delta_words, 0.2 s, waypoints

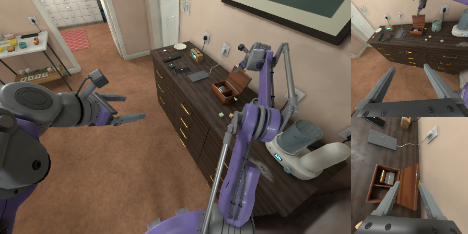R 408 498 776, 11 78 62, 84 -40 35, 54. L -136 321 293, 39 66 64, 75 18 -64, 80. Camera 727, 0 79 62, 100 0 0

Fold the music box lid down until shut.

R right 15 up 10 away 16 tipaway 3 tipright 2 L right 0
